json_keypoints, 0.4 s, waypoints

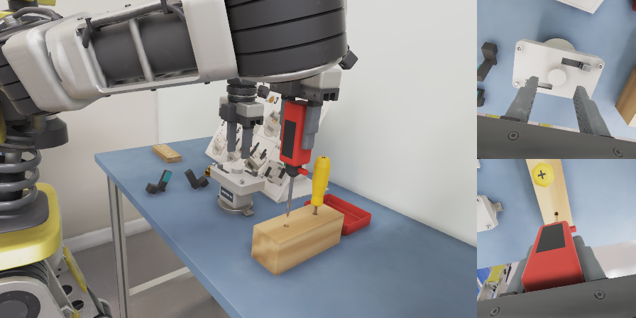R 418 -263 1097, 0 0 -100, 12 -99 0, 42. L 436 -41 1000, 0 0 -100, 11 -99 0, 46. Base. Camera 46 -682 1256, 49 80 -35, 86 -50 6
{"right": {"points": [417.8, -262.6, 1216.9, 414.2, -231.9, 1096.9, 421.8, -293.3, 1096.9]}, "left": {"points": [436.5, -40.6, 1120.3, 440.1, -73.4, 1000.3, 432.8, -7.9, 1000.3]}, "base": [0.0, 0.0, 0.000]}

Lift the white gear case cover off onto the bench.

{"right": {"points": [418.8, -261.7, 1187.0, 415.8, -236.2, 1067.0, 422.0, -287.3, 1067.0]}, "left": {"points": [436.3, -41.0, 1079.1, 439.8, -73.8, 959.1, 432.6, -8.3, 959.1]}, "base": [-0.7, 0.0, 0.000]}
